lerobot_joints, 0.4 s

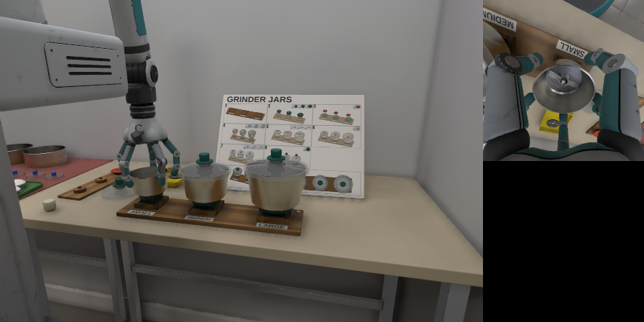R joints -7 42 125 -1 12 -49, 448 48 96, 0 0 -100, 55 83 0, 110, tips 0 -63 147, 60 -19 147, 37 51 147, -37 51 147, -60 -19 147. Torso joints 834. Base. Camera -237 -368 346, 93 23 -27, 24 -97 -1
{"j1.pos": -7.0, "j2.pos": 42.5, "j3.pos": 125.5, "j4.pos": -0.5, "j5.pos": 12.0, "j6.pos": -49.0, "grip.pos": 70, "thumb_x.pos": 0.0, "thumb_y.pos": -62.8, "thumb_z.pos": 146.7, "index_x.pos": 59.9, "index_y.pos": -19.4, "index_z.pos": 146.7, "middle_x.pos": 37.2, "middle_y.pos": 50.9, "middle_z.pos": 146.8, "ring_x.pos": -37.4, "ring_y.pos": 51.0, "ring_z.pos": 146.7, "little_x.pos": -59.7, "little_y.pos": -19.4, "little_z.pos": 146.7, "t1.pos": 833.9, "forward.pos": 0.0, "left.pos": 0.0, "turn_left.pos": 0.0}

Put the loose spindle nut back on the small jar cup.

{"j1.pos": -7.0, "j2.pos": 40.2, "j3.pos": 126.3, "j4.pos": -0.5, "j5.pos": 13.4, "j6.pos": -49.0, "grip.pos": 70, "thumb_x.pos": 0.0, "thumb_y.pos": -62.6, "thumb_z.pos": 146.7, "index_x.pos": 60.6, "index_y.pos": -20.3, "index_z.pos": 146.7, "middle_x.pos": 37.3, "middle_y.pos": 51.6, "middle_z.pos": 146.7, "ring_x.pos": -37.5, "ring_y.pos": 50.9, "ring_z.pos": 146.7, "little_x.pos": -60.0, "little_y.pos": -19.7, "little_z.pos": 146.6, "t1.pos": 834.0, "forward.pos": 0.0, "left.pos": 0.2, "turn_left.pos": 0.0}
